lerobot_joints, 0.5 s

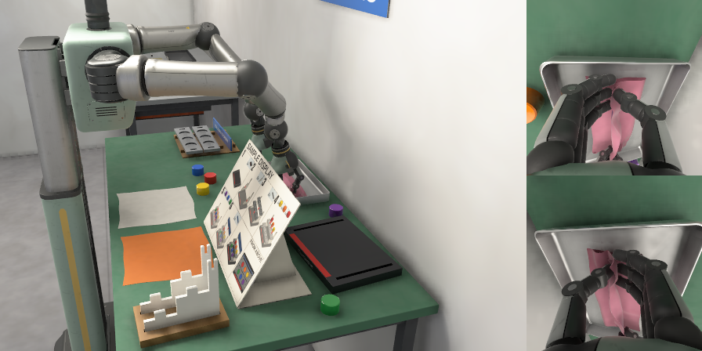R joints 93 21 -122 86 -53 -9 -24, 615 -126 854, 26 0 -97, -97 0 -26, 0, tips 0 -8 143, 23 7 146, 0 10 147, -23 6 145. L joints 94 14 -123 87 -54 -9 -17, 602 76 858, 26 0 -96, 96 1 26, 0, tips 0 7 143, 23 -7 145, 0 -10 146, -23 -7 146. Torso joints 784. Base. Camera 90 -1537 1617, 26 87 -43, 96 -28 1
{"right_j1.pos": 93.0, "right_j2.pos": 20.7, "right_j3.pos": -122.3, "right_j4.pos": 86.5, "right_j5.pos": -52.8, "right_j6.pos": -9.3, "right_j7.pos": -24.2, "right_grip.pos": 0, "right_thumb_x.pos": 0.0, "right_thumb_y.pos": -7.8, "right_thumb_z.pos": 142.8, "right_index_x.pos": 23.0, "right_index_y.pos": 7.3, "right_index_z.pos": 145.7, "right_middle_x.pos": 0.0, "right_middle_y.pos": 9.8, "right_middle_z.pos": 146.7, "right_ring_x.pos": -23.0, "right_ring_y.pos": 6.1, "right_ring_z.pos": 145.2, "left_j1.pos": 93.8, "left_j2.pos": 14.1, "left_j3.pos": -122.5, "left_j4.pos": 86.5, "left_j5.pos": -54.2, "left_j6.pos": -9.4, "left_j7.pos": -16.6, "left_grip.pos": 0, "left_thumb_x.pos": 0.0, "left_thumb_y.pos": 7.2, "left_thumb_z.pos": 143.0, "left_index_x.pos": 23.0, "left_index_y.pos": -6.9, "left_index_z.pos": 144.9, "left_middle_x.pos": 0.0, "left_middle_y.pos": -10.0, "left_middle_z.pos": 146.2, "left_ring_x.pos": -23.0, "left_ring_y.pos": -7.0, "left_ring_z.pos": 145.7, "t1.pos": 784.1, "forward.pos": 0.0, "left.pos": 0.0, "turn_left.pos": 0.0}

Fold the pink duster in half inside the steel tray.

{"right_j1.pos": 92.8, "right_j2.pos": 20.8, "right_j3.pos": -122.3, "right_j4.pos": 86.6, "right_j5.pos": -52.8, "right_j6.pos": -9.4, "right_j7.pos": -24.1, "right_grip.pos": 0, "right_thumb_x.pos": 0.0, "right_thumb_y.pos": -5.7, "right_thumb_z.pos": 141.7, "right_index_x.pos": 23.0, "right_index_y.pos": 7.3, "right_index_z.pos": 145.7, "right_middle_x.pos": 0.0, "right_middle_y.pos": 7.4, "right_middle_z.pos": 145.0, "right_ring_x.pos": -23.0, "right_ring_y.pos": 6.2, "right_ring_z.pos": 144.7, "left_j1.pos": 93.6, "left_j2.pos": 14.1, "left_j3.pos": -122.6, "left_j4.pos": 86.7, "left_j5.pos": -54.1, "left_j6.pos": -9.7, "left_j7.pos": -16.5, "left_grip.pos": 0, "left_thumb_x.pos": 0.0, "left_thumb_y.pos": 6.0, "left_thumb_z.pos": 142.6, "left_index_x.pos": 23.0, "left_index_y.pos": -6.8, "left_index_z.pos": 144.9, "left_middle_x.pos": 0.0, "left_middle_y.pos": -8.0, "left_middle_z.pos": 145.3, "left_ring_x.pos": -23.0, "left_ring_y.pos": -6.8, "left_ring_z.pos": 145.6, "t1.pos": 784.1, "forward.pos": 0.0, "left.pos": 0.0, "turn_left.pos": 0.0}
